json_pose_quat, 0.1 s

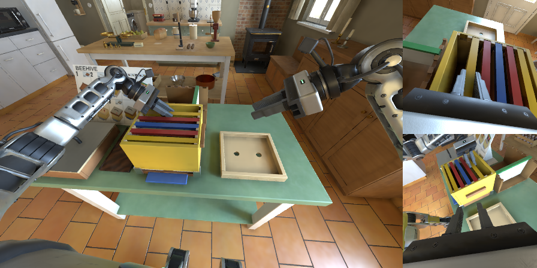R 436 -90 300, 13 75 -64, 99 -17 0, 32. L 528 204 187, 8 -75 -66, -100 -10 -1, 20. Base. Head 9 46. Camera 120 13 514, 69 11 -72, 16 -99 0
{"right": {"position": [0.436, -0.090, 0.300], "rotation": [0.273, -0.695, -0.583, -0.322], "gripper": 0.032}, "left": {"position": [0.528, 0.204, 0.187], "rotation": [0.276, 0.673, -0.613, 0.309], "gripper": 0.020}, "base": [0.000, 0.000, 0.000], "head": [0.156, 0.802]}

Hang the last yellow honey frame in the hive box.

{"right": {"position": [0.435, -0.090, 0.300]}, "left": {"rotation": [0.279, 0.674, -0.612, 0.306], "gripper": 0.030}, "head": [0.153, 0.802]}
